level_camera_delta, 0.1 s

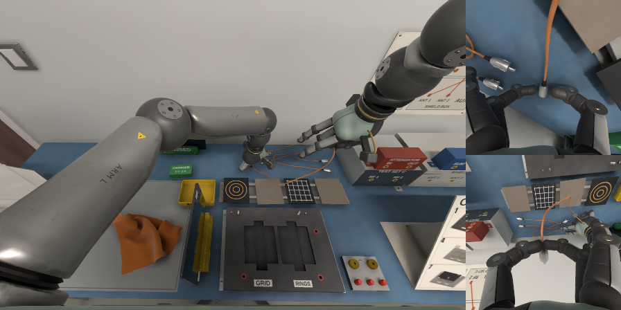R 261 355 338, 0 96 27, -100 0 2, 0, tips 0 -10 129, 23 81 144, 0 7 131, -23 78 145. L 75 637 496, -3 97 23, -75 13 -65, 18, tips 0 19 128, 23 -101 130, 0 -17 130, -23 -101 130. Base. Head 0 49. Camera 648, 0 75 66, 100 0 0

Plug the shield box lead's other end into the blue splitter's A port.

R500500500t500511493i500500500m500483488r500500500 L500511500500500500494t500500501i500499499m500501500r500499499 B500500500
